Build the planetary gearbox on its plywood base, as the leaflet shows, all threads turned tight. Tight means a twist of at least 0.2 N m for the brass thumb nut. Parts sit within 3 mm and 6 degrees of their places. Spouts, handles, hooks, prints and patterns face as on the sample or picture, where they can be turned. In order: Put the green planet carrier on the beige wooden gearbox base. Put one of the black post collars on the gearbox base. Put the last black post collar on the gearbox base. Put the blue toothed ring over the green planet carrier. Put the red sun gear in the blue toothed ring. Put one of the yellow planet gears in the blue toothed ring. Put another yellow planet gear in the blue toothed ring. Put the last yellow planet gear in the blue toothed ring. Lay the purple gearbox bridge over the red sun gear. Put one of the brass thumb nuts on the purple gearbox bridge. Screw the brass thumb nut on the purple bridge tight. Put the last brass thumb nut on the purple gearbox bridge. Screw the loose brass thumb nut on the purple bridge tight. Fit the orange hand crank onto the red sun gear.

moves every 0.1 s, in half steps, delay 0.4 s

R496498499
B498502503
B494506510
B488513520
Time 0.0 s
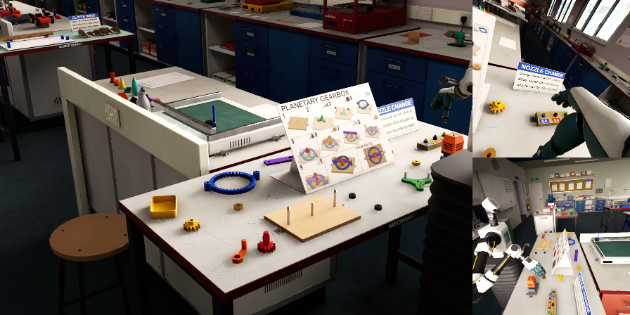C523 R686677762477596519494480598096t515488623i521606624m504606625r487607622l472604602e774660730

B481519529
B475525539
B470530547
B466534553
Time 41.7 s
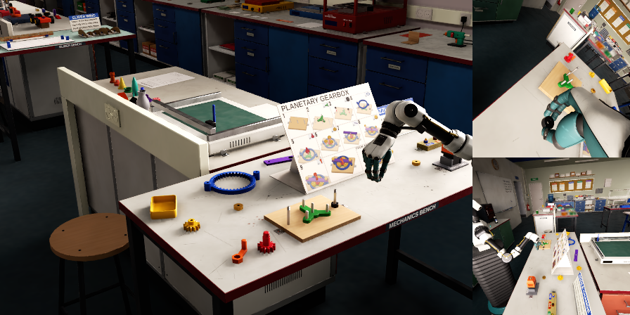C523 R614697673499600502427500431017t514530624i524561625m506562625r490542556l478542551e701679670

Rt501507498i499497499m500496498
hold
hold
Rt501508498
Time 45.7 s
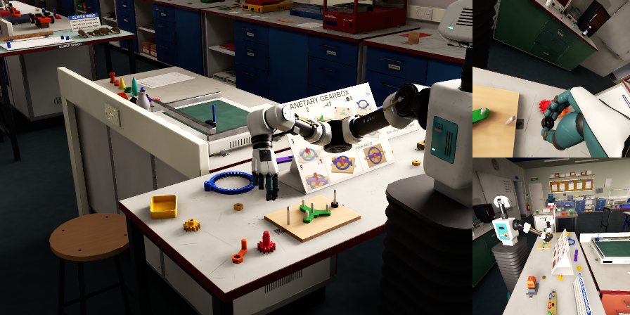C523 R524694632499600500517500401018t514529624i524561625m507562625r490543556l478542551e581669694

R525508506500488500500
R518504504500492500500
hold
R504500499
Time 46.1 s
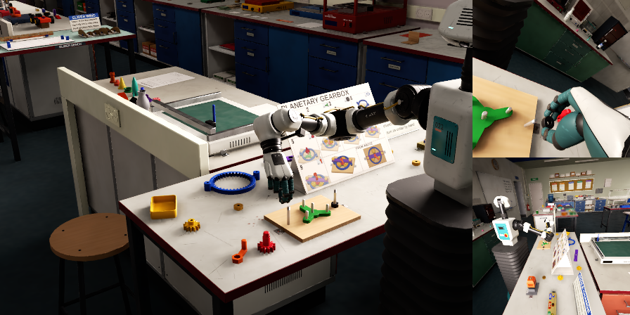C523 R532697634500600500530500405018t514529624i524561625m507562625r490543556l478542551e585663702

hold
R501498498
hold
hold
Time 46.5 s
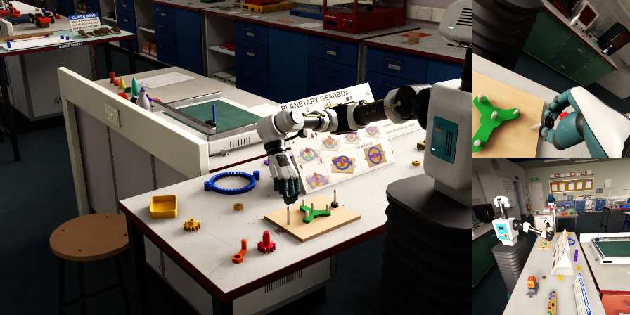C523 R534699635500600500534500406018t514529624i524561625m507562625r490543556l478542551e586660704

R499498496t502508498
hold
R499498496
hold
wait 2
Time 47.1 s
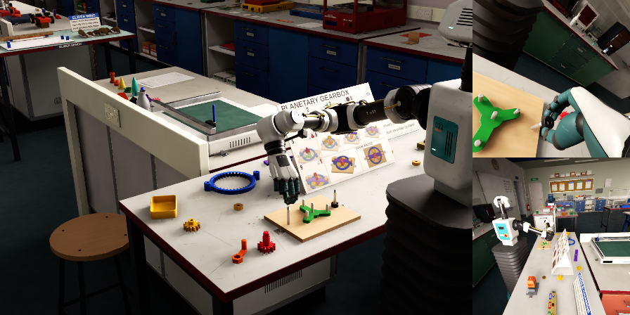C523 R534699635500600500534500406018t515529624i524561625m507562625r490543556l478542551e586661703

R501500498
R501504498
R503506497
R503508497
R501508496
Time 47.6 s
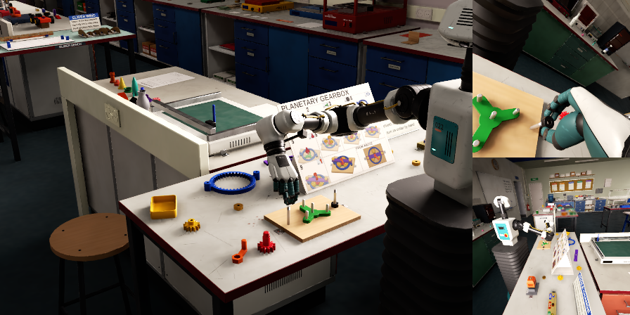C523 R534699635500600500534500406018t515529624i524561625m507562625r490543556l478542551e586661703

R501510498
R501508498
R501508498
R501510498
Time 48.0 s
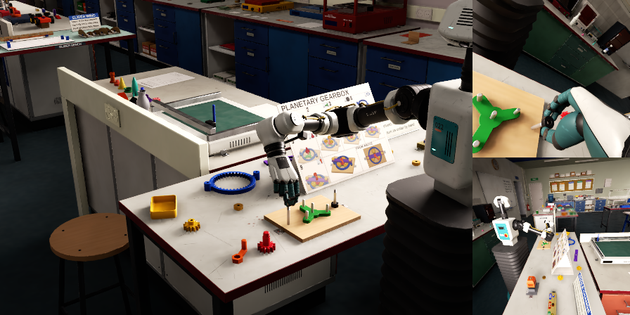C523 R534701635500600500534500406018t515529624i524561625m507562625r490543556l478542551e586663702

R501510498t500507499
R501510496
R501508496
R501510498
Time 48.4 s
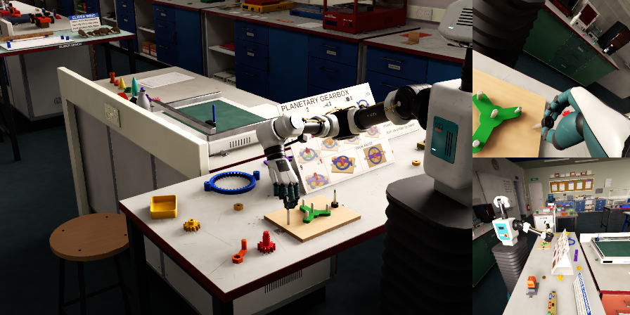C523 R534703635500600500534500406018t516529624i524561625m507562625r490543556l478542551e587665702

R501510498
R501510498
R501508498
R501510498
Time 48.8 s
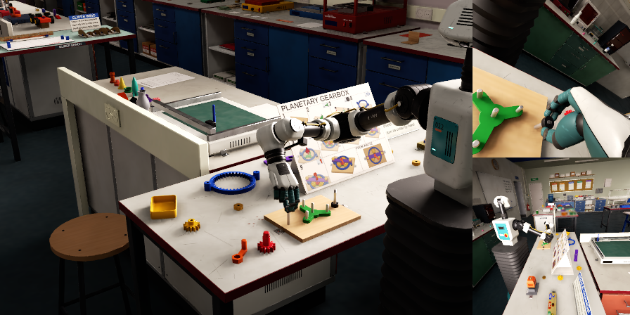C523 R534706635500600500534500406018t515529625i524561625m507562625r490543556l478542551e588667701

R501510498
R501510498
R501508498t499508498
R501510498
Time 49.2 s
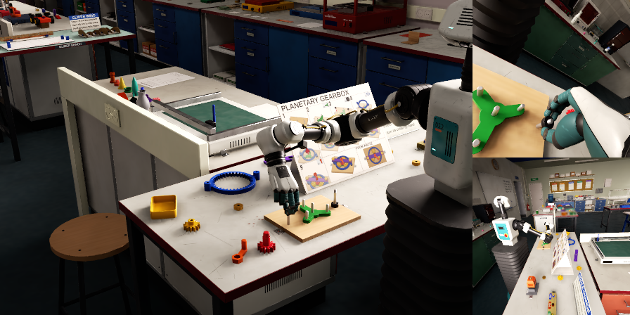C523 R534708635500600500534500406018t515529625i524561625m507562625r490543556l478542551e588669700

R501510498
R501510498
R501508498
R499508497
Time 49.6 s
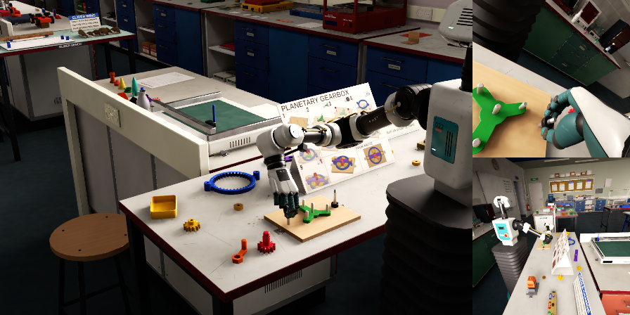C523 R534711635500600500534500406018t515529625i524561625m507562625r490543556l478542551e589671699

R499510497
R501510498
R501510498
R501510498
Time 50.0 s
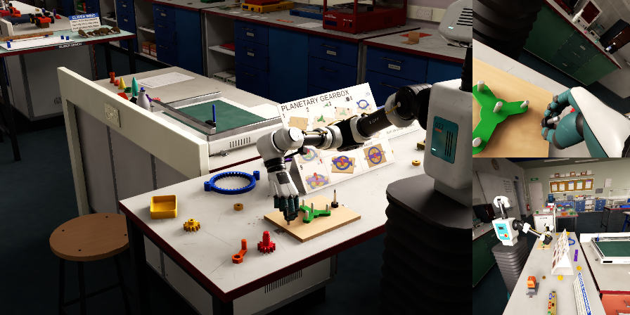C523 R534713635500600500534500406018t514530625i524561625m507562625r490543556l478542551e590673698

R501510498
R501506498
R501502498
hold
